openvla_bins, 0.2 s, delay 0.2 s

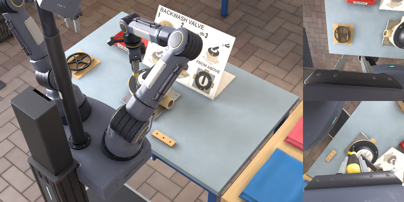R -66 -139 1899, 5 69 73, -14 -72 68, 29. L -344 -326 2019, 5 68 73, 76 45 -47, 46. Base. Camera 1540, -5 -68 -73

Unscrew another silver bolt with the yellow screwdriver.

127 128 128 123 68 64 0 128 128 128 128 128 128 108 128 128 128
